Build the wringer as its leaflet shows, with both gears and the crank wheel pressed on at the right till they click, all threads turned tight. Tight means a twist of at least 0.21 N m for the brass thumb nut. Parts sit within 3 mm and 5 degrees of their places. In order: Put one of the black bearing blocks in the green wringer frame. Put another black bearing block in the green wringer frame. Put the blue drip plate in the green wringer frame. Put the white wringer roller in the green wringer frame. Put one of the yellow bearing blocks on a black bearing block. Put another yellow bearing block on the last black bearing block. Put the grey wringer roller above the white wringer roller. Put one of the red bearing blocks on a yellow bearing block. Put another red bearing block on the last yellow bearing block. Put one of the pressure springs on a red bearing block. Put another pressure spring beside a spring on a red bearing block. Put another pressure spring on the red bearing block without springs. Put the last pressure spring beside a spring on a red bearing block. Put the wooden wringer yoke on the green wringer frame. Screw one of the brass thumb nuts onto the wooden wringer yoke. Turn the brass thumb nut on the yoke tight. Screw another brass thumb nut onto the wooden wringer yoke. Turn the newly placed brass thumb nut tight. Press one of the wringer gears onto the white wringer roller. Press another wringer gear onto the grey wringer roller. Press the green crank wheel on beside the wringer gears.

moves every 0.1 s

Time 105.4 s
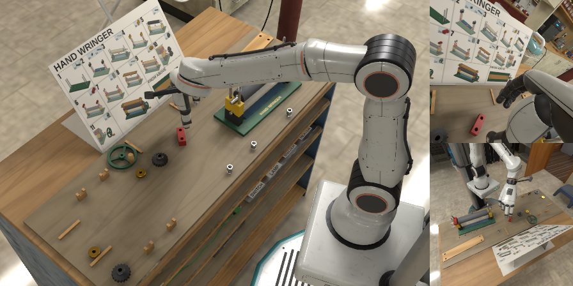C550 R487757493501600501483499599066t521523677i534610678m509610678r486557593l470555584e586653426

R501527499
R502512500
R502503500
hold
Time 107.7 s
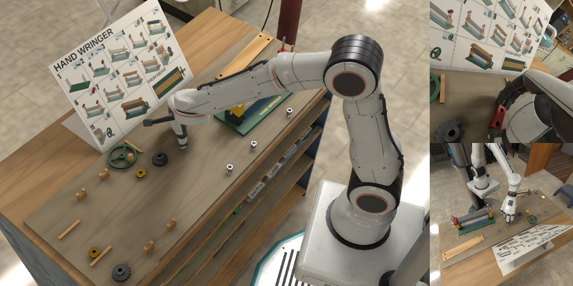C550 R484779492500600500483500599053t522528677i534602678m509603678r486557593l470555584e574656430

Rt500501500i500499500m500501500
Rt500511498i499495499m500496499r500500498l501501499
Rt501522495i498491498m500491497r500500496l501501496
R501498500t502528493i498487497m499487496r500500496
R501493500i498486497r500500496l501501496
R502486500500499500500t502527493i499484496m500486496r500500496l501501497
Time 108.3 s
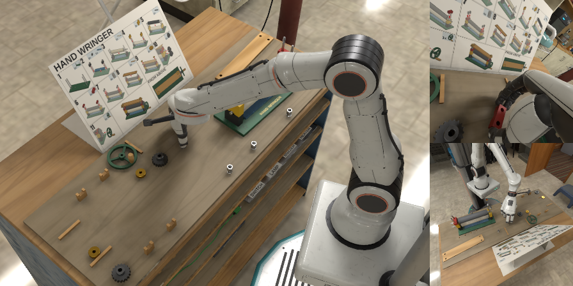C550 R484778492500600500483500599050t521531676i533602678m508603677r486557589l470556580e575656430

R508477503500497500500i499484497r500500496l501501497
R515469506500493500500r500501496l500501497
R524464510500489500500i498485497r500501496l500500497
R531462512500486500500r499501496l500500497
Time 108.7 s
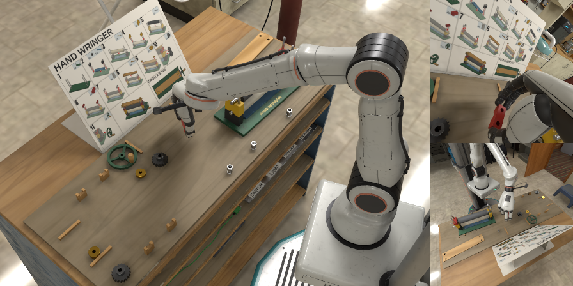C550 R490766495501600501473499596050t521531676i534602678m509603677r486558584l470558576e587652426

R534462513499485500500r499501496l500501497
R533462514499486500500
R532464513500486499500
R531466512500486499500r500502499l500501499
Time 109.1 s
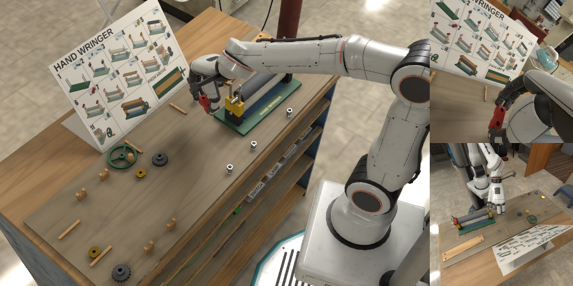C550 R505750500500600500452500588050t521531676i534602678m509603677r486559581l469559573e605650418

R530467512500487499500
R529467512500487499500
R528469512500487499500t503528494r500502499
R528471512500487499500
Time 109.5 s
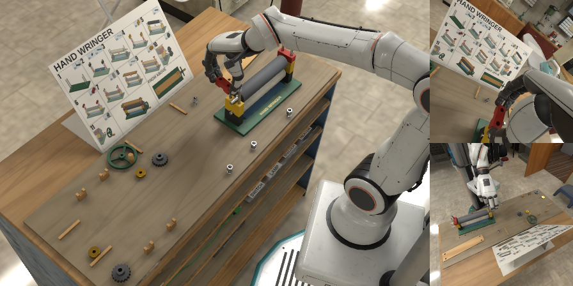C550 R518736505501600501435500576050t521531676i534602678m509603677r486560580l469560573e613651410

R522482509500490499500
R512501505500494499500
R505510502
hold
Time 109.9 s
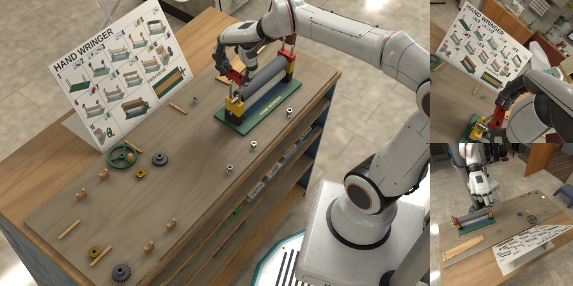C550 R524733508501600501428500569050t522531677i534602678m509602677r486561579l469560572e613652407

hold
R500500500
hold
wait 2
R500500499
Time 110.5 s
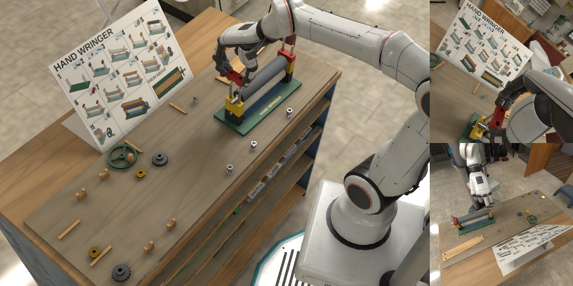C550 R524734508502600501428500569050t522531677i534602678m509602677r486561579l469560572e613652407

hold
R500500500
hold
hold
R500503500500499501500
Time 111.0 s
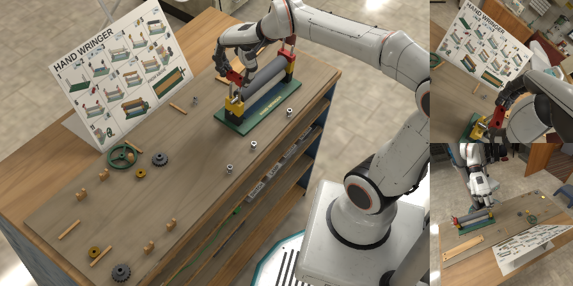C550 R524734508502600501428500569050t522531677i534602678m509602677r486561579l469560572e613652407

R501507499500498502500
R501509499500498501500
R501509500
R500510500
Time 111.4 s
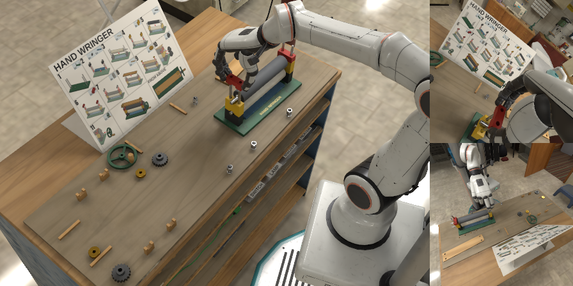C550 R524738508501600501426500567050t522531677i534602678m509602677r486561579l469560572e613652408

R500508500
R500504500
hold
hold
hold
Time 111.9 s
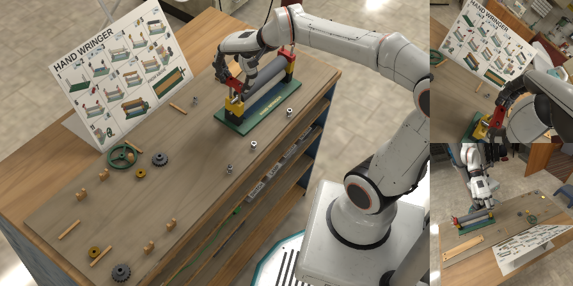C550 R524740508500600501426500567050t522531677i534602678m509602677r486561579l469560572e612651408

R500511499
R500522499
R500527499499500500500
R500524499t502521496i499489498m499490498
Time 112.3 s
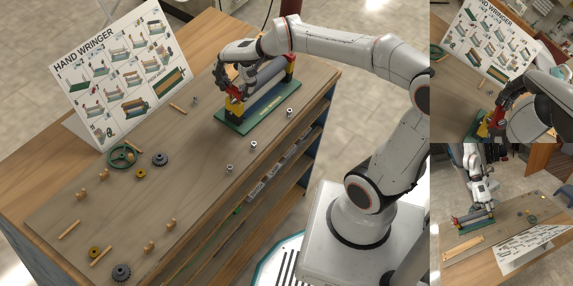C550 R524749507501600500426500567050t522531677i534602678m509602677r486561579l469560572e611651410

R500518499t501507499i500496499m500497499
R500511499t500499500i500501500m500501500
R500505499t500499500
Rt500499500i500502500m500502500
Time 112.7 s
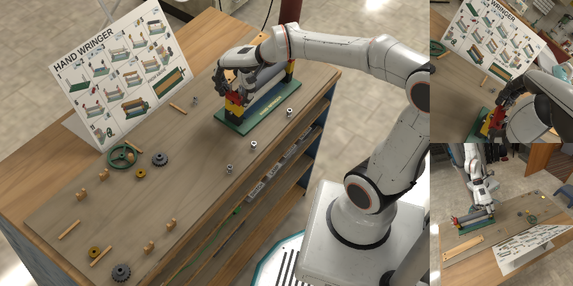C550 R524753507501600500426500567054t522529677i534603678m509604678r486561579l469560572e609651412

Rt500498500i500502500m500502500
Rt500494500i500506500m500506500r500499502l500499502
Rm500506500r500500505l500500504
Rm500503500r500497508l500498505
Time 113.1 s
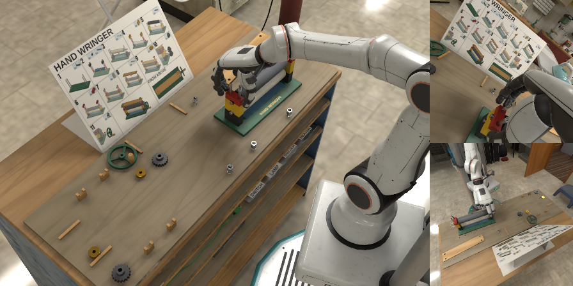C550 R524753507500600500426500567065t521523677i534609678m509610678r486561583l469559575e609651412

R501498500t500499500i499501500r500498504l501497508
R501486500r500496506
R500472500r500498507l501500504
R499459501l501500503
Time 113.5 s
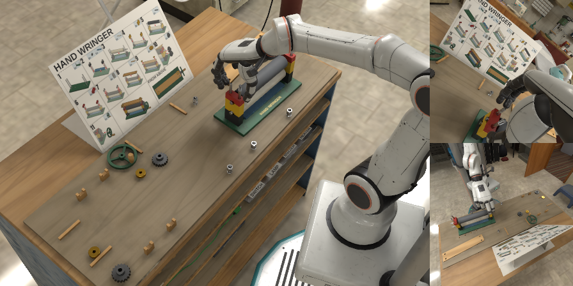C550 R524745507500600501426500568065t521523677i533610678m509610678r486556591l469557582e611651410

R497453503500498500500t500503500i500497500m500497500l501499503
R489452509500494500500t500509500i500491500m500492500
R480462516499490499500t500513500i500488500m500488500
R473490523499486499500t500512500i500487500m500488500
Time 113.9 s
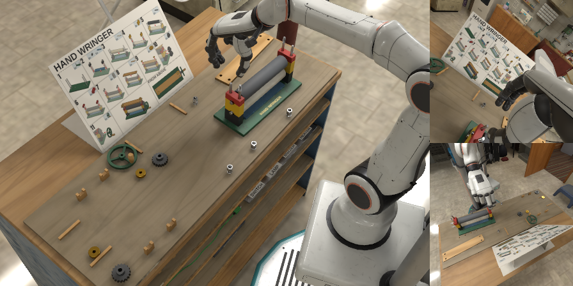C550 R518727512501600501419500559046t521533677i533599678m509600678r486557593l470555585e609651412

R468517527499484500500t500511500i500488500m500488500
R467532528499484501500t500509500i500494500m500495500
R467534528500483501500t500504500i500495500m500495500
R469535526501484501500i500498500m500499500
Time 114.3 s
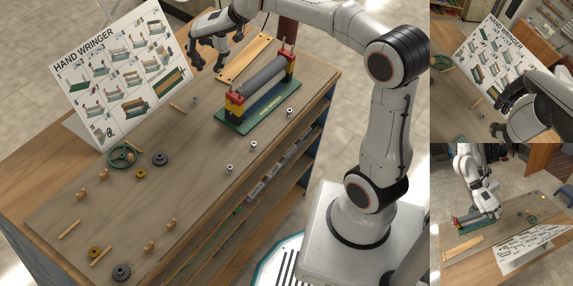C550 R504740525502600500407502536027t522542677i533590678m509591678r486557593l470555585e595652432

R471537524501485502500t500505498i500495499m500495499r500501499l500500498
R478542518500489502500t500502500i500499500m500498500r500501500l500500499
R487544512500493502500m500499500l501500500
R495537505i500502500r500500501l500500501
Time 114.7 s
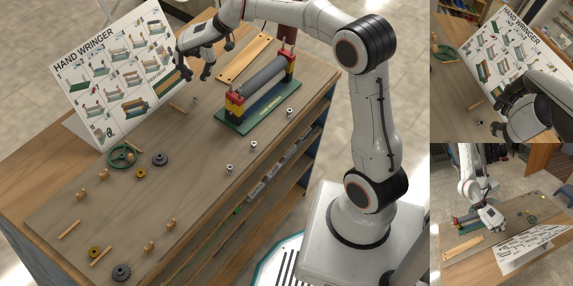C550 R496756531502600499402502522023t521544677i533588678m509589678r486557593l470555584e583658449

R499529501
R501515499
hold
R501499500
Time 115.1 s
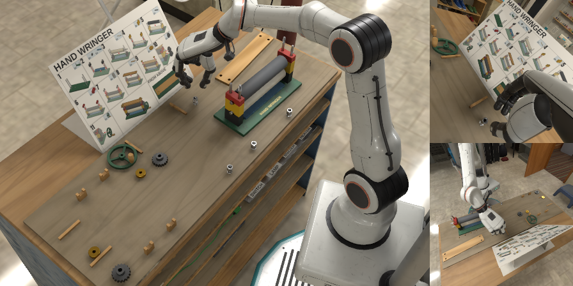C550 R495764532501600500402501522024t521544677i533589678m509589678r486557594l469555585e582659451

hold
R500501499
R500508496
R500517494
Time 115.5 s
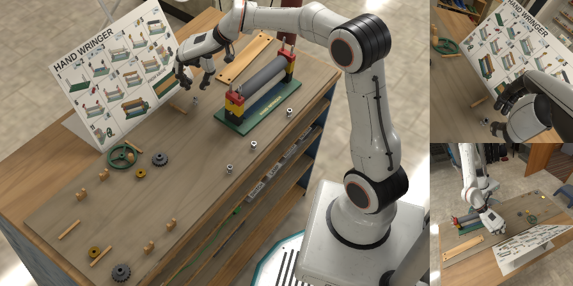C550 R495767531501600500402500522024t521544677i533589678m509589678r486557594l469555585e582660451

R500522493
R500521494
R500517496
R500513498t500504499i500498500m500497500
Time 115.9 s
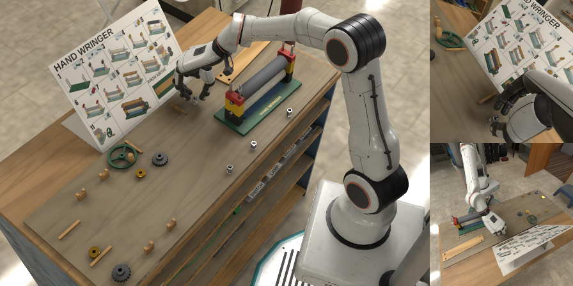C550 R495775529501600500402501522024t521544677i533589678m509589678r486557594l469555585e580661453

R500511498t500506500i500496500m500495500
R501510498t500506500i500496500
R501506499t500504500i500496500m500495500
Rt500505500i500496500m500495500
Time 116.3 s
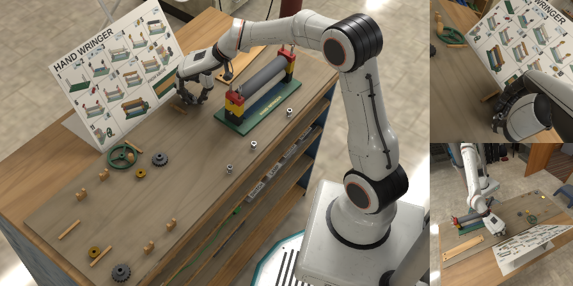C550 R495779529501600500402501522013t522550677i533585678m509584678r486557594l469555585e579662454

Rt500505500i500496500m500495500
Rt499500500i500495500m499500500
Rt500499499i500495500m500500499
Ri500495500
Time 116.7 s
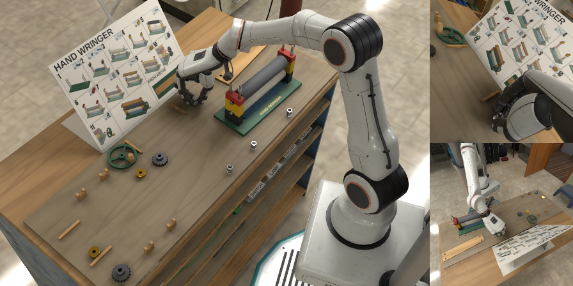C550 R495779529500600500402500522010t521550677i534579678m509583678r486557594l469555585e579662454

Ri500495500
Rt500505499i500500499m500498499
R501498499t501510498i499499499m500497499r500500496l501501497
Rt500508498i499501499l501501496
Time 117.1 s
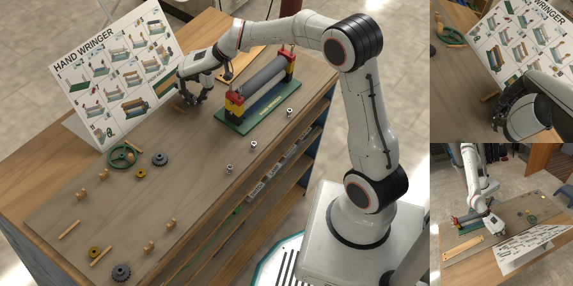C550 R495779529500600500402500522007t522552676i534578678m509582678r486557592l470556583e579662454

Rt500507498i499498499r500500496
Rt500507498i499496499m499495498r499500496l501501496
Rr499500496
Rr500500496l501501497
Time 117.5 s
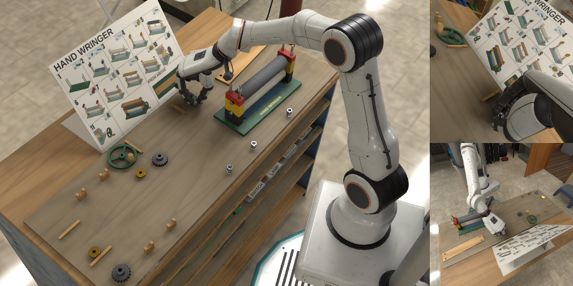C550 R495779529500600500402500522006t522552676i533578678m509582678r486557587l470557578e579662454

R501496499r500501496l500501497
R501489499r500501496l500501497
R501478499
R502467499500499500500r500501497l500501497
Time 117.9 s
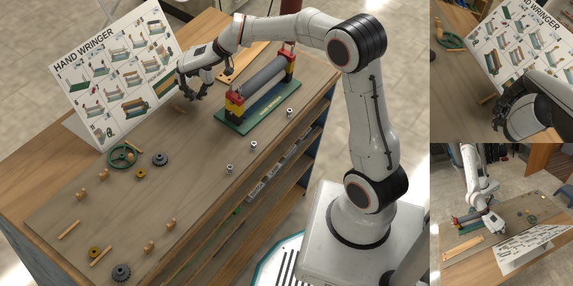C550 R495775529500600500402500522006t522552676i533577678m508582678r486558583l469558575e580661452

R509459494500497501500
R519457487500495501500t500509497m500494497r500502498l500501498
R527457482500493501500t500510497i500496498r499502498
R531460480500492501500t500511497m500493497
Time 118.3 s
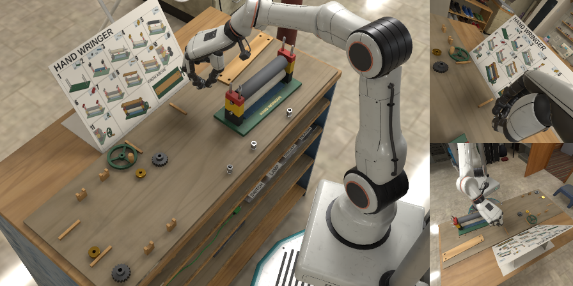C550 R503754523498600502401498514005t522553676i533576677m509582677r486560580l469559573e589655443

R532461479499492501500i499496498r499502499l500500499
R532461478498491501500
R531463479498491501500
R529466481499492501500
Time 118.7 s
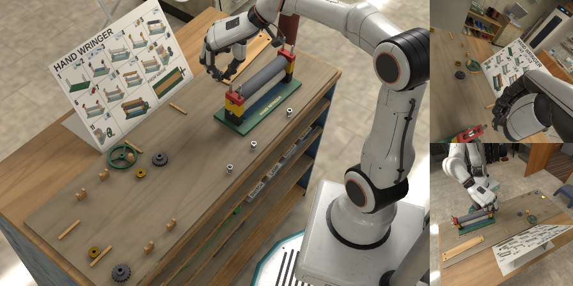C550 R515739515495600502400495502005t522553676i533576677m509582678r485561580l468559572e598651430

R523480485498494500500
R514500491498496499500
R505510497
R501507499t499508497i500498499m500494497
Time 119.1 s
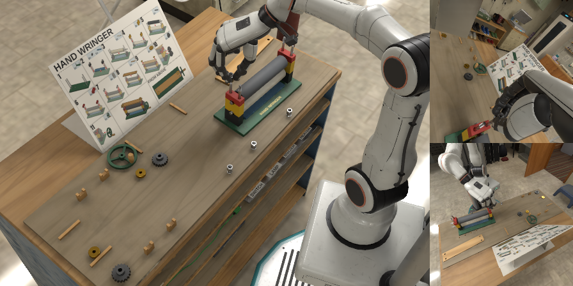C550 R522737510494600501400494496005t522553676i533576677m509582678r485561580l468559572e601651425

Rt499506498i500499500m500494498
hold
hold
R501502499
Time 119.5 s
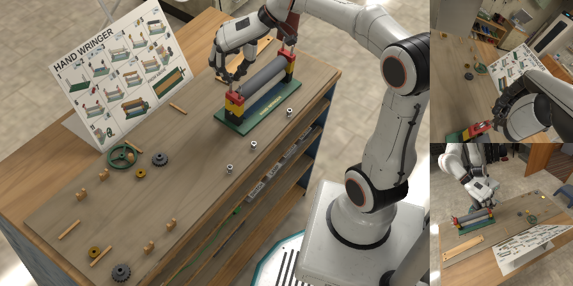C550 R522737510494600500400494496005t521553676i533577677m509582678r485561580l468559572e601651426

R502505499499499499500
R502507500
R501507500500500500500
hold
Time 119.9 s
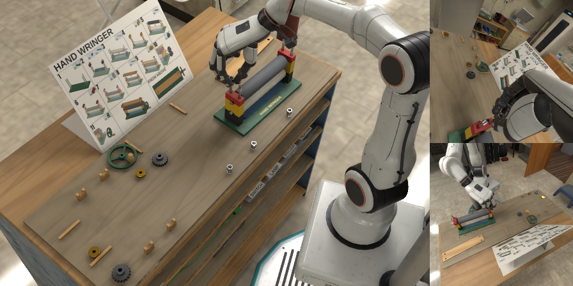C550 R522740510495600499400495496005t521553676i533577677m509582678r485561580l468559572e600651427

hold
R500499500
hold
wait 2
R500507500
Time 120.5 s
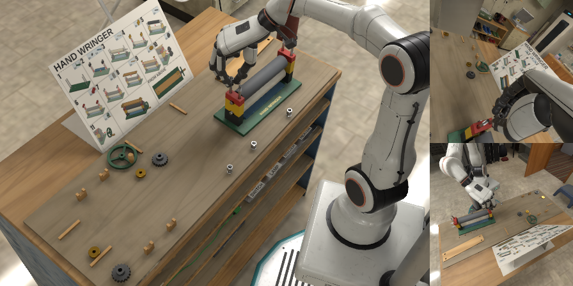C550 R522740510495600499400495496005t521553676i533577677m509582678r485561580l468559572e600651427

R500514500
R500515499
R501511499t499505499i500499500m500495498
R501508500t500502500i500499500m500498499
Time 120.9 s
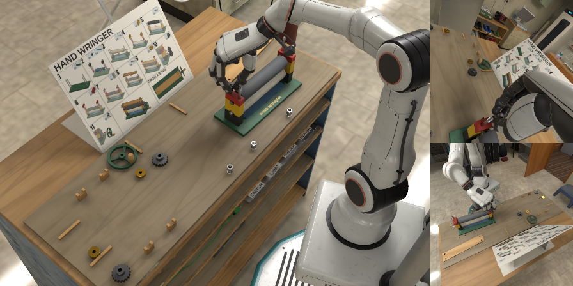C550 R522746510495600499400495496006t521552676i534576678m509582678r485561580l468559572e599651429

R501506500t500499500i500501500m500501500
R500503499i500502500m500502500
Rt500498500i500503500m500502500
Rt500498500i500503500m500502500
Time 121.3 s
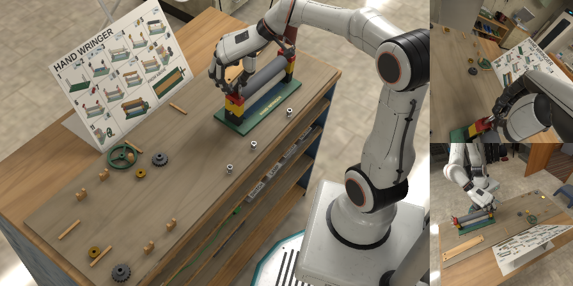C550 R522748510495600499400495496010t521550677i534579678m509585678r485561580l468559572e599651429

Rt500496500i500504500m500504500
Ri500505500m500503500r500499501l500499501
Ri500505500m500501500r500497504l501498505
R501498500i500504501r501495506l501498504
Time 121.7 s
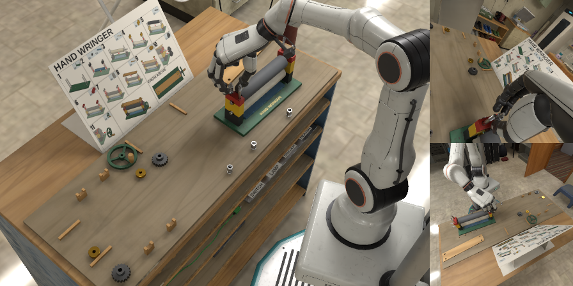C550 R522748510495600499400495496018t521547676i534584677m509587678r486559582l469558575e599651429

R500488500r500498509l501498508
R500476499t500497500i500504500m500502499r500499506l501499505
R500463496500499500500m500502500r500499504
R500455493500497500500m500502500r500500503l501500502
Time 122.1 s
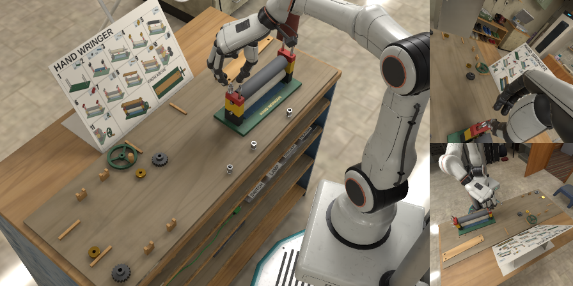C550 R522736509495600500400495495023t521545676i534588678m509589678r486557590l469556581e601651426

R499452489500494500500r500500503l501500502
R498456484500492499500r500500503l500500502
R498473476500489499500r500500502l500500502
R498493470500486499500
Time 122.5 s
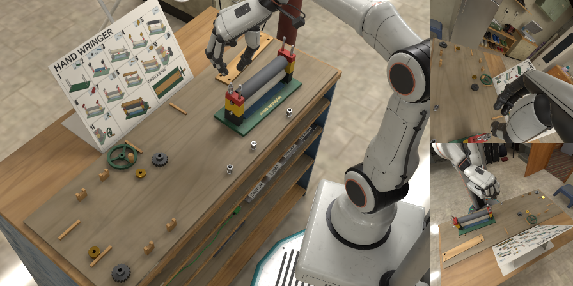C550 R521721501495600500402495481023t521544676i534589678m509589678r486557593l469556583e603650421

R497515469500485498500l501499502
R497529470499485498500
R498535471499486499500
R498535472499487500500
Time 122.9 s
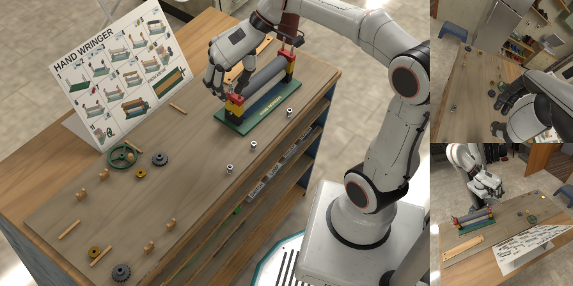C550 R520733488498600500408498460023t521544676i534589678m509589678r486557593l470555585e603650420

R498536471500486499500
R498535471500486499500
R498535471499486499500
R498535472500487500500
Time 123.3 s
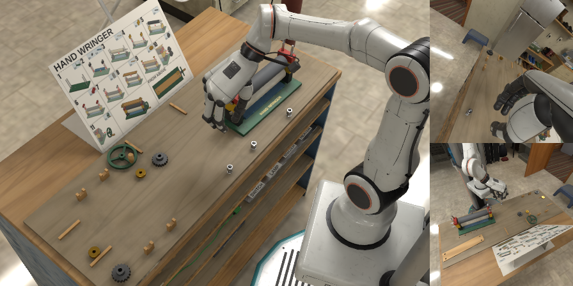C550 R519747477499600500418499443023t521544676i534589678m509589678r486557593l470555585e602650422

R499534472500487500500
R499532473500487499500
R499527478500490500500
R499519484499493500500
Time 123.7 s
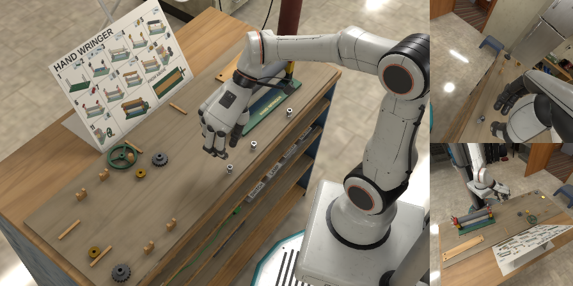C550 R518763465500600501431501428023t521544676i534589678m509589678r486557593l470555585e599651424

R500509492499496500500
hold
hold
hold
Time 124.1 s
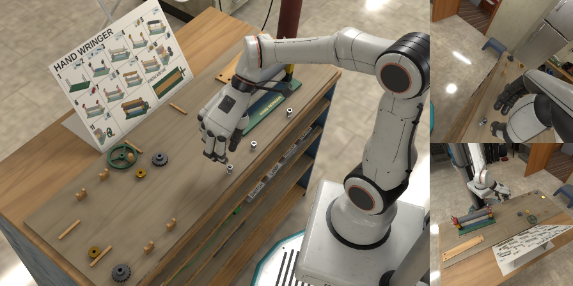C550 R517764463500600500432501426024t521544676i534589678m509589678r486557593l470555585e598651425

hold
hold
R500500500
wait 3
R503509498
R505518496
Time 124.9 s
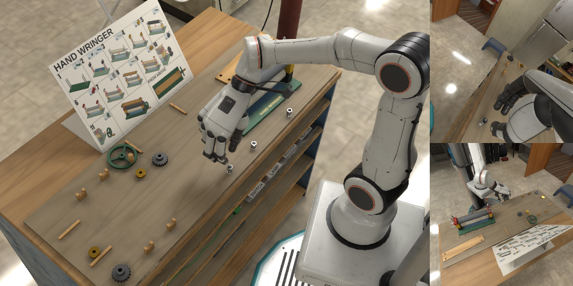C550 R517764463500600500432500426023t521544676i534589678m509589678r486557593l470555585e598651425

R506522496
R505521497
R503517498
R502514498t500502500i500498500m500497500
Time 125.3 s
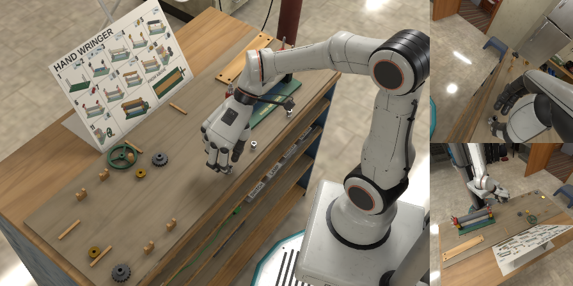C550 R520775462501600500432500426024t521544676i534589678m509589678r486557593l470555585e595651428

R501511499t500504500i500496500m500495500
R501509500t500504500m500495500
R501506500t500504500i500496500m500495500
Rt500504500i500496500m500495500
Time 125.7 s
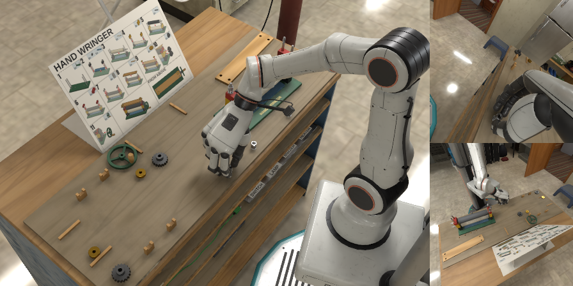C550 R520779461501600500432500426016t521548676i534585678m509584678r486557593l470555585e594652430

Rt500504500i500496500m500495500
Rt500504500i500496500m500494500
Rt500501500i500496500m500498499
Rt500499500i500496500m500500499
